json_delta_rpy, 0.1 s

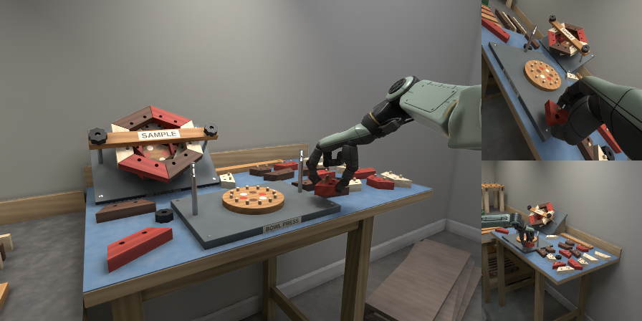R 534 141 74, 6 12 -99, 42 90 14, 36, tips 20 28 148, 31 83 150, 8 84 149, -13 50 70. Base. Camera -154 251 281, 96 16 -22, 17 -99 -1

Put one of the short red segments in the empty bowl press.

{"arm": {"position": {"x": -9.9, "y": 19.6, "z": 4.8}, "rotation": {"roll": 0.0, "pitch": 0.0, "yaw": 5.7}, "grip": 0.19}}
